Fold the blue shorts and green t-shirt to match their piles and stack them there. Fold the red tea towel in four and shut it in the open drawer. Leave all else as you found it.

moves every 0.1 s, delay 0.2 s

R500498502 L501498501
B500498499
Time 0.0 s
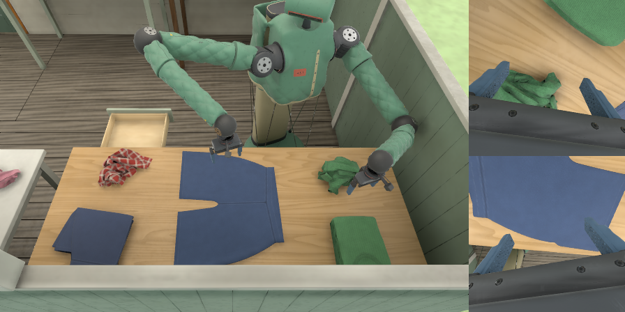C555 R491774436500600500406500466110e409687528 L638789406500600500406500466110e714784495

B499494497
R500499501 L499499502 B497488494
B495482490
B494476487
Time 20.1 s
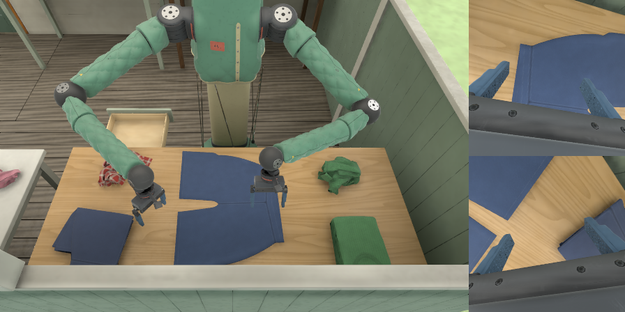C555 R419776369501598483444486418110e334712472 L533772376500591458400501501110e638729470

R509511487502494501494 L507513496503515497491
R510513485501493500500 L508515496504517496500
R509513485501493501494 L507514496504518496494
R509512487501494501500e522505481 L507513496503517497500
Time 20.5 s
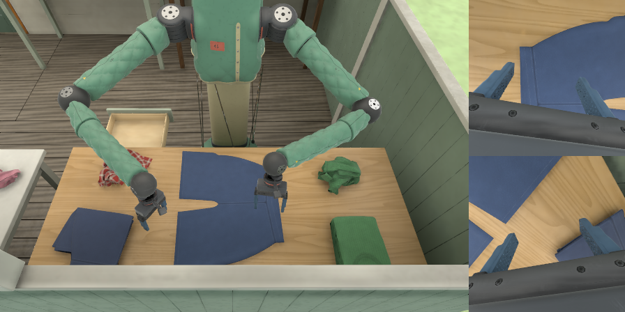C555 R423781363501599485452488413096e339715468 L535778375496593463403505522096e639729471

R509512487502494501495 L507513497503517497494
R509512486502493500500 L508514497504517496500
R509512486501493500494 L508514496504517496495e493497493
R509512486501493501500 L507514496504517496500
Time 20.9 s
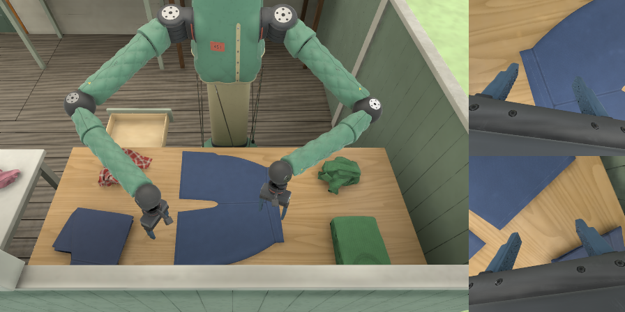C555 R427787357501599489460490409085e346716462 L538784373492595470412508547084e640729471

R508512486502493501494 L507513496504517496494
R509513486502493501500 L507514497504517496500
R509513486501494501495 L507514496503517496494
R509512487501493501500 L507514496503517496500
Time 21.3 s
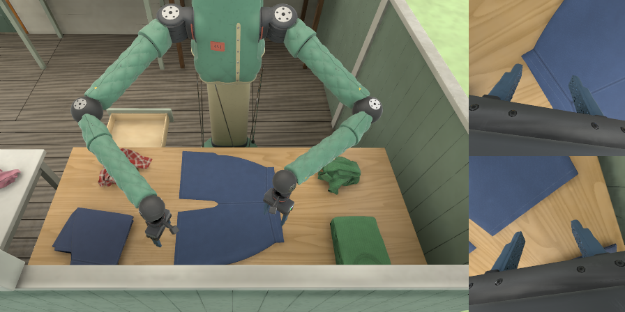C555 R430793350501600492470492405073e354719457 L541791370491597478427509568073e639727470

R509512487502493500494 L507514496504517496495
R509512486502493500500 L507513496504517496500
R509513486501493501494 L507513496504517496494
R508512486501494501500 L508513496503517496500
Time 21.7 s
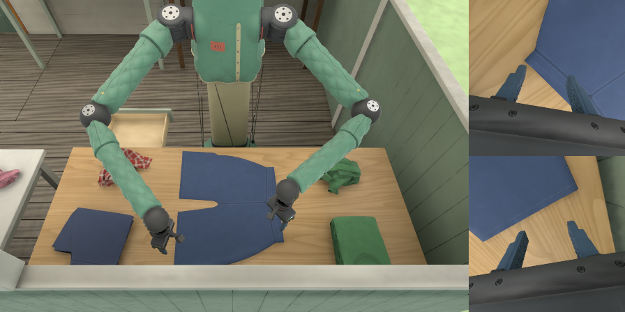C555 R435799344502600495480495402062e363721452 L544798368492599486447508585062e636728468

R508512486501494501495 L507514497503517497494
R508511486501493501500 L507513497504517496500e484501488
R508511487501493501494 L508513496504517496495
R508511486502494500500 L508512495503517496500
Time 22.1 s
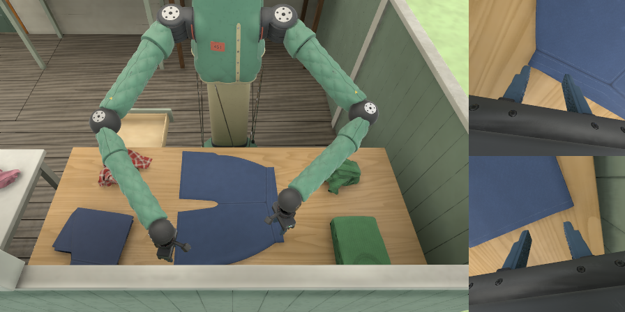C555 R438805337500600497490497401051e373724447 L548805366495600493471505596050e633728465

R508512487502494500497 L507514497503516496497
R506509490501495501500 L505510498503513497500
R504506493500496501500 L504507499502510498500
R502502497 L502502500501505499500
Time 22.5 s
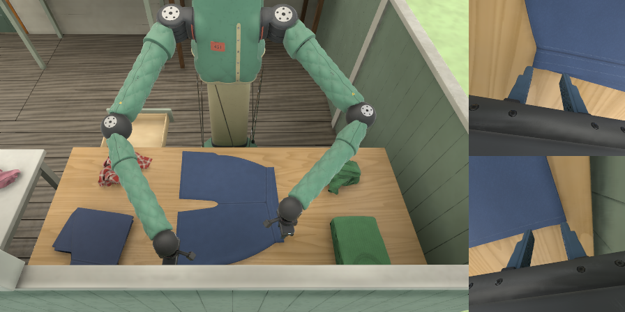C555 R441810332500600500499500400042e384726443 L551810364499600499494501600042e630728462

hold
R500498502 L499497501500500499500
hold
hold
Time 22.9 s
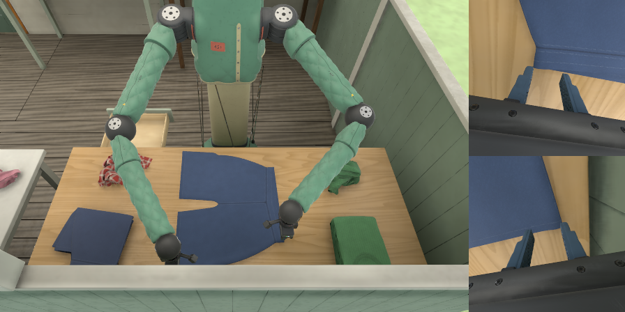C555 R442811331500600500501500400042e386727442 L552811364500600500499500600042e629728462

hold
R499499501
R498499501 L498498501
L498498501
R499498501
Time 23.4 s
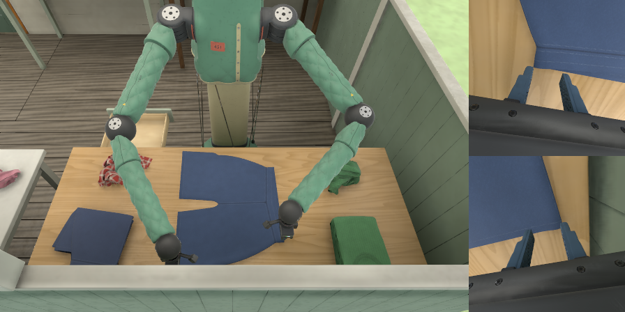C555 R442812330500600500501500400042e386727442 L552811364500600500499500600042e629728462

hold
hold
R499502501 L499503500
R498508501 L499508500
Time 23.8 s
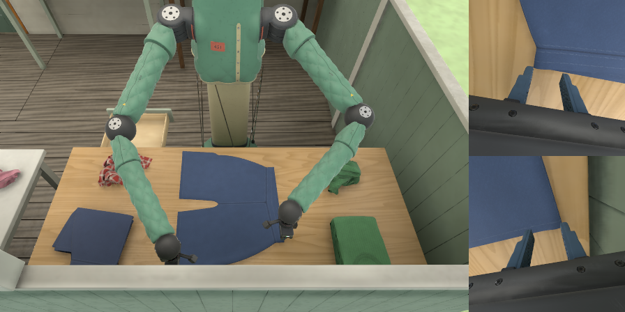C555 R442812330500600500501500400042e386727442 L551811364500600500499500600042e628728462

R497514500e524508494 L498513499
R497517499 L498517498
R497518499 L498519498
R496519500 L499519498
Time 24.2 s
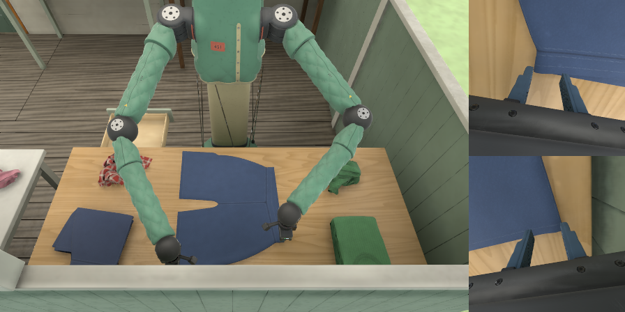C555 R441817330500600500501500400042e388728442 L551817363500600500499500600042e626731461

R497515500 L499515499e484509493
R498509501 L498510500
R499504502
hold
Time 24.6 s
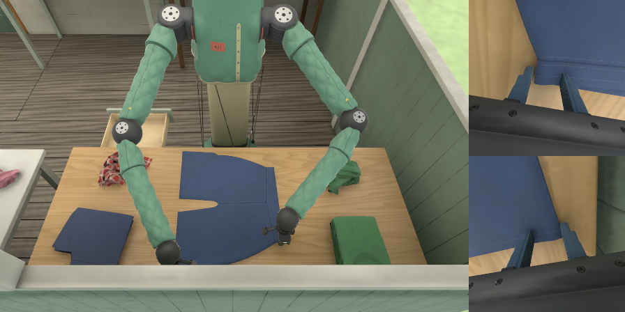C555 R440825329500600500501500400042e391732442 L550824361500600500499500600042e624733460

hold
R499500501
L499500501
R499501501 L499501501
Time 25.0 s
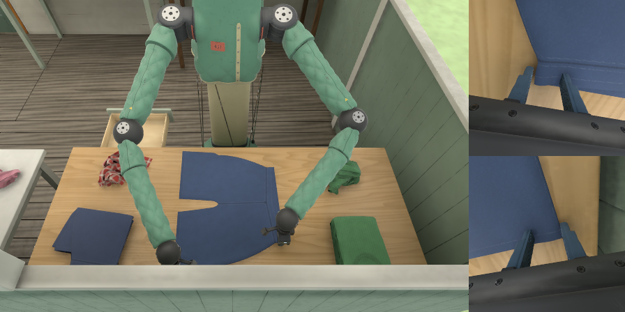C555 R440825329500600500501500400042e392732442 L550824362500600500499500600042e623734460

R499502501 L499502501
R499503502 L499503501
R499504502 L499504501
hold
